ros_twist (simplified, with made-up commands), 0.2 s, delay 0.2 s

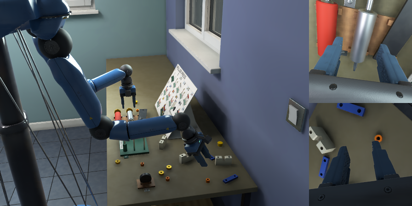R 585 -431 104, 44 -19 -88, -80 -53 -29, 38. L 516 259 102, 0 0 -100, 95 -30 0, 57. Base. Camera -76 -1278 868, 41 81 -42, 89 -46 -3

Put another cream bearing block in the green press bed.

right_twist: {linear: {x: 0.074, y: 0.037, z: -0.010}, angular: {x: -0.20, y: 0.03, z: 0.26}}
right_gripper: {position: 0.038}
left_twist: {linear: {x: 0.012, y: -0.020, z: -0.077}, angular: {x: 0.00, y: 0.00, z: -0.04}}
left_gripper: {position: 0.057}
cmd_vel: {linear: {x: 0.000, y: 0.000}, angular: {z: 0.00}}
